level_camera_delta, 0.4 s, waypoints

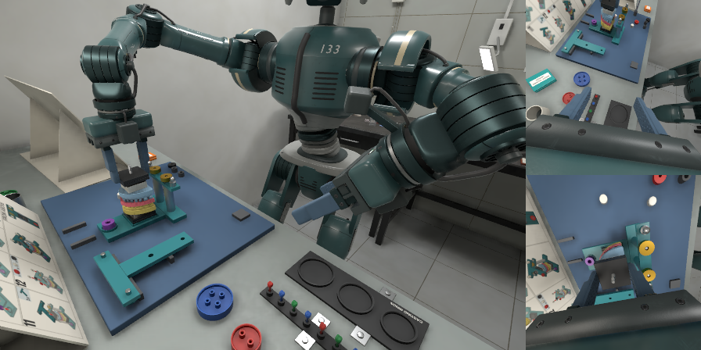R -270 258 501, 0 100 0, 69 0 73, 51. L 85 207 324, -57 71 42, 60 0 80, 76. Base. Camera 1249, 1 46 89, 100 -3 0

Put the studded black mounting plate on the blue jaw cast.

R500510501500500500490 L500500500 B500500500
